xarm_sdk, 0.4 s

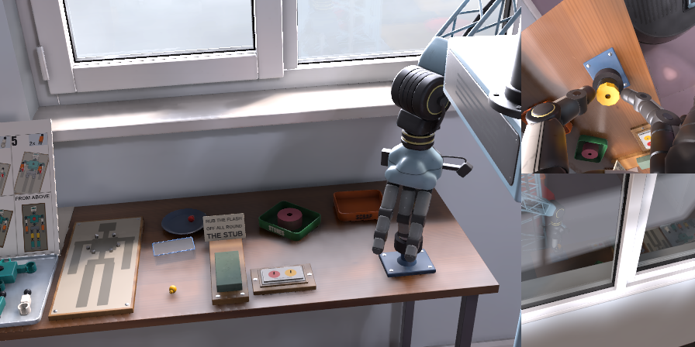R 405 206 105, 0 1 -100, -91 42 0, 39, tips 0 -32 176, 30 124 157, 0 30 178, -30 124 157. Camera -672 470 824, 87 2 -48, 0 -100 -4
arm.set_servo_cartesian([405.0, 205.7, 104.8, 179.9, 0.3, -114.8])
arm.set_gripper_position(215)
arm.move_thumb(0.0, -31.9, 176.2)
arm.move_index(30.3, 124.4, 156.8)
arm.move_middle(0.0, 30.0, 178.4)
arm.move_ring(-30.3, 124.4, 156.9)

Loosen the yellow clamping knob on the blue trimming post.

arm.set_servo_cartesian([404.2, 206.1, 105.7, 180.0, 0.3, -112.9])
arm.set_gripper_position(90)
arm.move_thumb(0.0, -23.4, 174.7)
arm.move_index(30.3, 124.0, 157.3)
arm.move_middle(0.0, 19.1, 176.6)
arm.move_ring(-30.3, 124.0, 157.3)
